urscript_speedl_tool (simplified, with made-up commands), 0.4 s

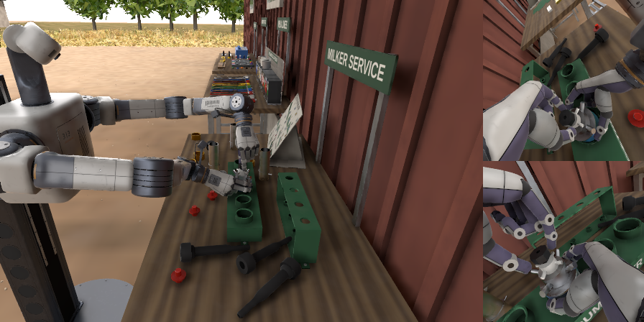R 7 557 983, 66 46 59, 67 0 -75, 65, tips 16 7 124, 24 87 125, 7 87 125, -10 43 56, -22 42 51. L 11 483 987, 0 100 2, -19 -2 98, 19, tips 16 -23 124, 15 -71 125, 7 -44 65, -10 -41 58, -22 -40 53. Base. Camera 641, 1 43 90, 100 -1 0

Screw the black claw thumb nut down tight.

right: speedl(in_tool([0.000, 0.000, 0.000, 0.00, 0.00, 0.00]), a=5)
right: rq_move(121)
right: set_thumb([0.000, 0.000, 0.000])
right: set_index([0.000, 0.000, 0.000])
right: set_middle([0.000, 0.000, 0.000])
right: set_ring([0.000, 0.000, 0.000])
right: set_little([0.000, 0.000, 0.000])
left: speedl(in_tool([0.000, 0.001, 0.000, -0.02, 0.02, -1.73]), a=5)
left: rq_move(196)
left: set_thumb([0.000, 0.000, 0.000])
left: set_index([0.000, 0.000, 0.000])
left: set_middle([-0.001, 0.000, 0.014])
left: set_ring([0.000, 0.001, 0.009])
left: set_little([-0.002, -0.001, 0.008])
set_base([0.000, 0.000, 0.000])
